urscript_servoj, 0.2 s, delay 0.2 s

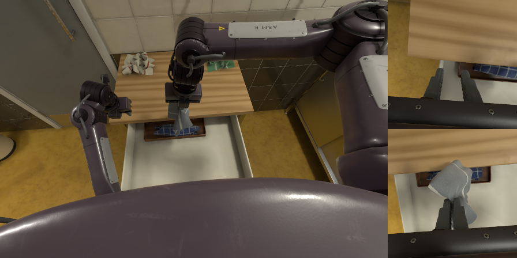R joints 95 21 -98 101 -73 -8 171, 480 4 304, 21 14 -97, 0 -99 -14, 3. L joints 9 -5 12 105 -32 -96 19, 530 244 220, 30 0 -95, 0 -100 0, 29. Torso joints 770. Base. Camera 120 -6 787, 47 -5 -88, -11 -99 0
servoj([1.6521, 0.3649, -1.7121, 1.7684, -1.2685, -0.1343, 2.9829]) # right
rq_move(247) # right
servoj([0.1487, -0.0889, 0.2155, 1.8348, -0.5535, -1.6685, 0.3255]) # left
rq_move(188) # left
set_torso([0.770])
set_base([0.000, 0.000, 0.0000])

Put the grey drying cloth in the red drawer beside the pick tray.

servoj([1.3942, 0.3427, -1.5165, 1.8333, -1.3673, -0.3527, 3.0167]) # right
servoj([0.1487, -0.0884, 0.2158, 1.8334, -0.5544, -1.6665, 0.3263]) # left
set_base([0.000, 0.000, -0.0001])
